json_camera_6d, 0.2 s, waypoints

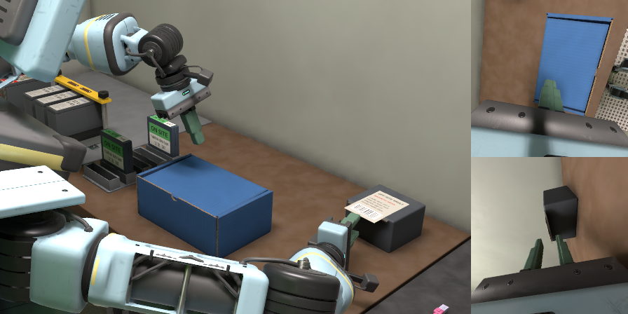R 225 134 1266, 50 -37 79, 1 91 42, 26. L -79 -40 1375, 32 86 40, -71 50 -50, 0. Base. Camera 733, 2 -90 -43
{"right": {"position": [0.225, 0.134, 1.266], "rotation": [0.868, 0.202, -0.453, 0.009, 0.906, 0.422], "gripper": 0.026}, "left": {"position": [-0.079, -0.040, 1.375], "rotation": [0.622, 0.121, -0.774, -0.713, 0.496, -0.495], "gripper": 0.000}, "base": [0.000, 0.000, 0.000]}

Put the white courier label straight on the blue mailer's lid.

{"right": {"position": [0.247, 0.114, 1.303], "rotation": [0.869, 0.202, -0.452, 0.009, 0.907, 0.421], "gripper": 0.016}, "left": {"position": [-0.080, -0.039, 1.375], "rotation": [0.623, 0.125, -0.772, -0.710, 0.505, -0.491], "gripper": 0.000}, "base": [0.000, 0.000, 0.000]}
